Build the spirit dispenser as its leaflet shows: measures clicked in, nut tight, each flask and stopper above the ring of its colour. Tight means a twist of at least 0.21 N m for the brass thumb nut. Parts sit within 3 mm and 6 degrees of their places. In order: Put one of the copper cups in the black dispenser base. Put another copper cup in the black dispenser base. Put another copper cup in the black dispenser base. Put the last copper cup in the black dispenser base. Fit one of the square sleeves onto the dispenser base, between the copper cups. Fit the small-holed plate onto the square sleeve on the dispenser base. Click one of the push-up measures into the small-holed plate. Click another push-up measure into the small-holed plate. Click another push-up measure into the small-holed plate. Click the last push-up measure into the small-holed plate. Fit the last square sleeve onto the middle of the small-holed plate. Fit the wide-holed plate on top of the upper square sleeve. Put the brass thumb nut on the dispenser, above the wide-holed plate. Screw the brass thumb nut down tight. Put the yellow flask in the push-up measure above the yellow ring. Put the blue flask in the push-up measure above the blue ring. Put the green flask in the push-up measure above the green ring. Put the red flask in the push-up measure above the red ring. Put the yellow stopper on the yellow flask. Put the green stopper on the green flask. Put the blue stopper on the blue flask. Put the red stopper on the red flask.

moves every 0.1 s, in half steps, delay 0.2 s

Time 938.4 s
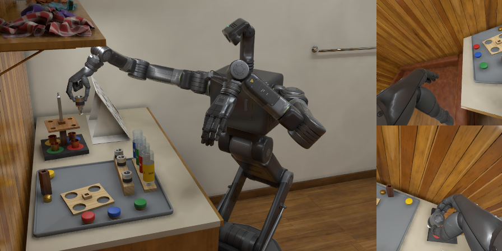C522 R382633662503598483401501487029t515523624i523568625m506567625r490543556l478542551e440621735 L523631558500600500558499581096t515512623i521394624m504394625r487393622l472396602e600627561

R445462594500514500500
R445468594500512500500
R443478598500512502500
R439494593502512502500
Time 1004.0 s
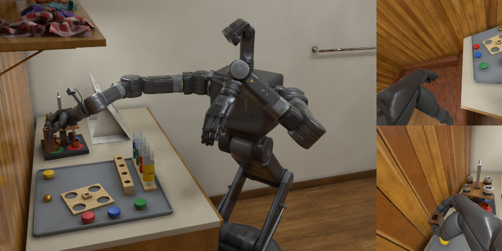C522 R362652619437564455442500581024t515524624i524564626m506564625r490542556l478542551e436629691 L523631558500600501558499581096t515512623i521394624m504394625r487393622l472396602e600627561

R486428595500512500500
R487430597500512500500
R489434602500512500500
R489436602500510500500e504480562
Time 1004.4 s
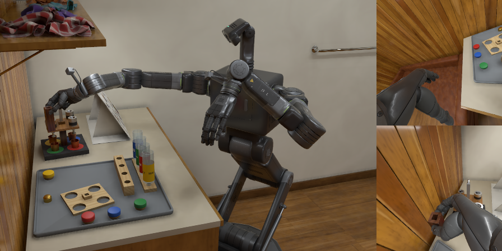C522 R358638638434564460448500586024t515524624i524564626m506564625r490542556l478542551e434624704 L523631558500600501558499581096t515512623i521394624m504394625r487393622l472396602e600627561

R491438602500510500500e507480564
R492438604500510500500t501522493r500501499
R492440606500508500500
R492442606500508500500
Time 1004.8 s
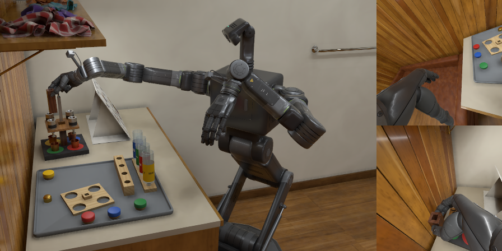C522 R356626659432564465455500589024t515524624i524564626m506564625r490542556l478542551e435620717 L523631558500600500558499581096t515512623i521394624m504394625r487393622l472396602e600627561

R492448604500508500500
R493452598500508502500
R497464579500506502500
R499476555
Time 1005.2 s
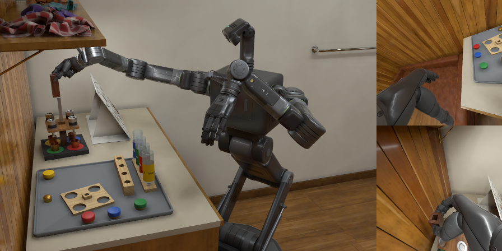C522 R353615680430564469460501591024t514524624i523563626m506564625r490543556l478542551e438619729 L523631558500600500558499581096t515512623i521394624m504394625r487393622l472396602e600627561

R501488529502502500500
R502496511
hold
hold
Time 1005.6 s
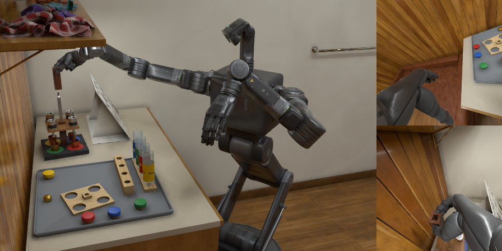C522 R353611690429564470462500592024t514524624i523563626m506564625r490543556l478542551e439620734 L523631558500600500558500581096t515512623i521394624m504394625r487393622l472396602e600627561

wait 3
R504496499
R505496497
hold
hold
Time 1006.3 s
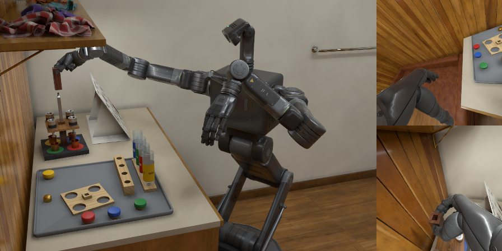C522 R353612690429564471462500592024t514524624i523563626m506564625r490543556l478542551e439620734 L523631558500600500558500581096t515512623i521394624m504394625r487393622l472396602e600627561

hold
R502504500498502500500t503522494
R502512500496502499500
R502516500
R502516500
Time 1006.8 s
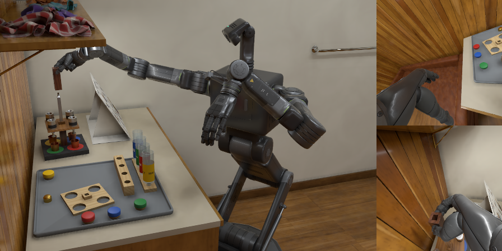C522 R353613690429564471463501593024t514524624i523563626m506564625r490543556l478542551e439620734 L523631558500600500558500581096t515512623i521394624m504394625r487393622l472396602e600627561

R502514500
R504516501
R504516501
R504516501
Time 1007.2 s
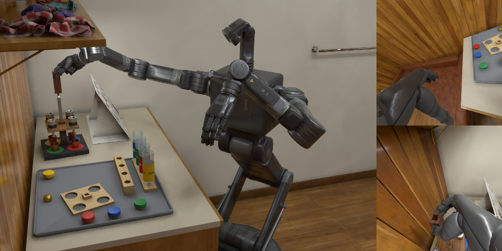C522 R352616690429564470463502593024t514524624i523563626m506564625r490543556l478542551e439621735 L523631558500600500558499581096t515512623i521394624m504394625r487393622l472396602e600627561

R502514500
R504516501
R504524501
R504532501
